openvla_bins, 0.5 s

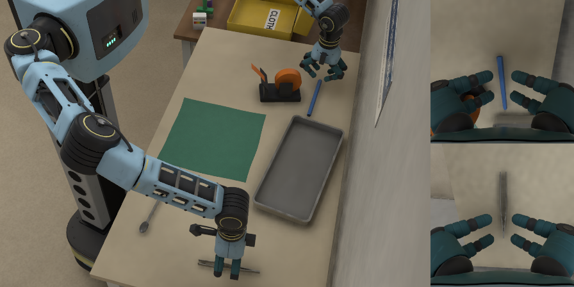R 35 271 1197, 0 64 77, 18 -76 63, 26, tips 19 -21 109, 19 21 109, -19 21 109, -19 -21 109. L 328 -205 1589, 0 63 77, 90 33 -27, 24, tips 19 20 109, 19 -20 109, -19 -20 109, -19 20 109. Base. Camera 1145, 0 -64 -77

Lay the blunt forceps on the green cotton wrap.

127 148 154 128 126 127 60 128 128 128 128 128 128 128 128 128 128 128 128 128 150 154 128 130 129 54 128 128 128 128 128 128 128 128 128 128 128 128 128 128 128
